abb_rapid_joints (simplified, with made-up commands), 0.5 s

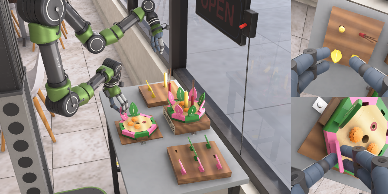R joints -47 -3 100 14 -95 94, 354 22 84, 32 -30 -90, 62 -65 44, 1, tips 0 -10 145, 12 8 147, -12 9 146. L joints 15 25 92 41 -107 102, 621 294 264, 10 5 -99, 22 -98 -2, 28, tips 0 23 146, 12 -22 147, -12 -22 147. Torso joints 767. Base. Camera 159 -1406 986, 19 85 -50, 97 -24 -4
T_ROB_R: MoveAbsJ [-47.2,-3.4,100.3,13.7,-95.0,94.0], v10, fine, tool0;
T_ROB_R: g_MoveTo 1.4;
T_ROB_R: Set_thumb [0.0,-9.8,144.9];
T_ROB_R: Set_index [11.5,8.3,146.6];
T_ROB_R: Set_middle [-11.5,9.1,146.1];
T_ROB_L: MoveAbsJ [14.7,25.4,91.8,41.1,-107.2,101.7], v10, fine, tool0;
T_ROB_L: g_MoveTo 27.7;
T_ROB_L: Set_thumb [0.0,22.9,145.7];
T_ROB_L: Set_index [11.5,-21.9,146.9];
T_ROB_L: Set_middle [-11.5,-21.9,146.9];
Set_torso [767.0];
Set_base [0.0,0.0,0.0];

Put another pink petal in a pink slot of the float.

T_ROB_R: MoveAbsJ [-47.2,-3.4,100.2,13.7,-94.9,94.0], v10, fine, tool0;
T_ROB_R: g_MoveTo 16.8;
T_ROB_R: Set_thumb [0.0,-17.4,144.8];
T_ROB_R: Set_index [11.5,16.3,146.5];
T_ROB_R: Set_middle [-11.5,16.0,146.1];
T_ROB_L: g_MoveTo 27.8;
T_ROB_L: Set_thumb [0.0,22.5,145.8];
T_ROB_L: Set_index [11.5,-22.2,146.4];
T_ROB_L: Set_middle [-11.5,-22.2,146.4];
Set_base [0.0,0.1,0.0];
